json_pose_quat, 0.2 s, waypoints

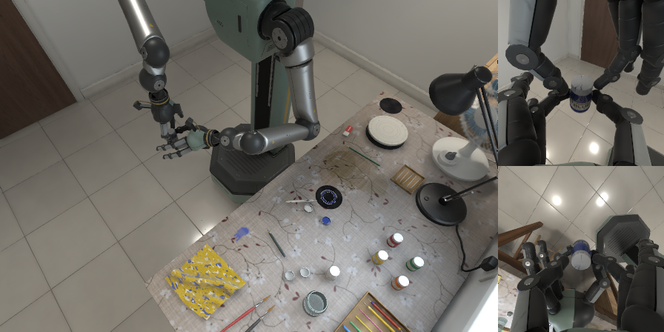R 502 98 163, 0 0 -100, -71 -71 0, 36, tips 0 -28 145, 23 89 140, 0 26 146, -23 81 144. L 500 102 137, 48 -82 -30, -86 -50 -1, 27, tips 0 23 144, 23 -78 145, 0 -21 146, -23 -78 145. Camera 753 789 965, -37 -41 -83, -74 67 0
{"right": {"position": [0.502, 0.098, 0.163], "rotation": [0.000, 0.924, -0.381, -0.002], "gripper": 0.036, "thumb": [0.000, -0.028, 0.145], "index": [0.023, 0.089, 0.140], "middle": [0.000, 0.026, 0.146], "ring": [-0.023, 0.081, 0.144]}, "left": {"position": [0.500, 0.102, 0.137], "rotation": [0.293, 0.697, -0.404, 0.515], "gripper": 0.027, "thumb": [0.000, 0.023, 0.144], "index": [0.023, -0.078, 0.145], "middle": [0.000, -0.021, 0.146], "ring": [-0.023, -0.078, 0.145]}}

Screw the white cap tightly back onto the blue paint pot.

{"right": {"position": [0.501, 0.098, 0.164], "gripper": 0.037, "index": [0.023, 0.091, 0.138], "ring": [-0.023, 0.082, 0.143]}, "left": {"position": [0.499, 0.102, 0.137], "gripper": 0.012, "thumb": [0.000, -0.003, 0.132], "index": [0.023, -0.079, 0.144], "middle": [0.000, 0.019, 0.124]}}
